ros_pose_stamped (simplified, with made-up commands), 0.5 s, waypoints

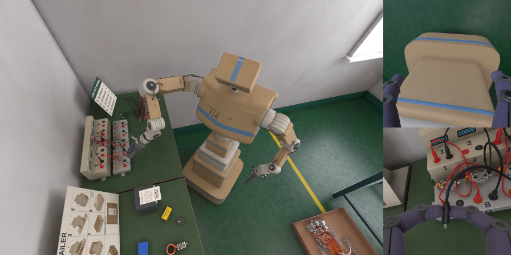R 566 -377 928, 65 -44 -62, -71 -64 -29, 5, tips 0 -12 129, 0 9 130. L 26 314 501, -13 -23 -96, 99 7 -15, 126, tips 0 75 146, 0 -74 147. Base. Camera 789 224 1890, -51 -33 -80, -57 82 2
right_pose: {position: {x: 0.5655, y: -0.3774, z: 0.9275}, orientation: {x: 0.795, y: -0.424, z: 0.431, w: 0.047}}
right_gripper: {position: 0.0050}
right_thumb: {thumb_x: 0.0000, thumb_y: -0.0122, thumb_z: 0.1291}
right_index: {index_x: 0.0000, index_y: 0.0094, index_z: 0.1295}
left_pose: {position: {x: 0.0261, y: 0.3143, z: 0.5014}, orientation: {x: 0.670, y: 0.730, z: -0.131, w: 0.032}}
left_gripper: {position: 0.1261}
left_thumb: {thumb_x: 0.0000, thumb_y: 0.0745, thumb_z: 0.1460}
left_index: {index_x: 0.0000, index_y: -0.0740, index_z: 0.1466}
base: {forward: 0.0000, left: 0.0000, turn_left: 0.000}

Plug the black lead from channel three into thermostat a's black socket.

right_pose: {position: {x: 0.5878, y: -0.4064, z: 0.9359}, orientation: {x: 0.738, y: -0.283, z: 0.594, w: 0.150}}
right_gripper: {position: 0.0000}
right_thumb: {thumb_x: 0.0000, thumb_y: 0.0019, thumb_z: 0.1203}
right_index: {index_x: 0.0000, index_y: -0.0126, index_z: 0.1146}
left_pose: {position: {x: 0.0262, y: 0.3144, z: 0.5014}, orientation: {x: 0.670, y: 0.730, z: -0.132, w: 0.032}}
base: {forward: 0.0001, left: 0.0001, turn_left: 0.000}
